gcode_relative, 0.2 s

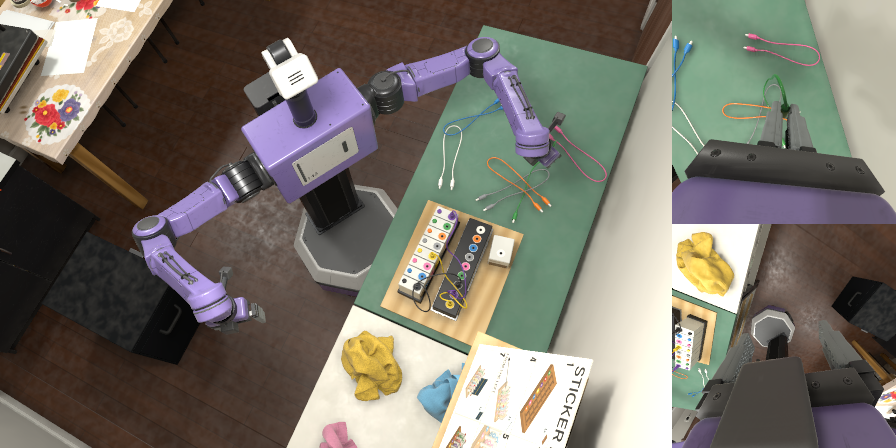R 441 -419 1209, 0 0 -100, -36 -93 0, 94. L 458 528 1056, -2 45 -89, 100 7 1, 12. Base. Camera 901 -167 2490, -39 6 -92, 51 84 -17

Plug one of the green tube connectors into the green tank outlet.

T2 G91 G1 X-9.1 Y6.5 Z42.0 A8.2 B-0.3 C-7.8 S0.1
